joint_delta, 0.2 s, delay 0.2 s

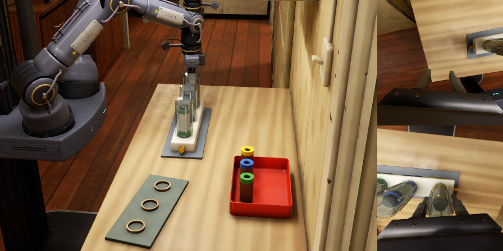R joints -42 60 -5 68 -13 66 35, 479 128 128, 0 0 -100, -18 98 0, 55. L joints 4 18 -9 90 -18 68 -22, 457 352 212, 0 0 -100, -26 -96 0, 46. Torso joints 481. Base. Camera 700 -1549 839, -12 88 -46, 99 13 -1

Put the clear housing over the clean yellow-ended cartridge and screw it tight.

R439511385497609496948490 B500500500
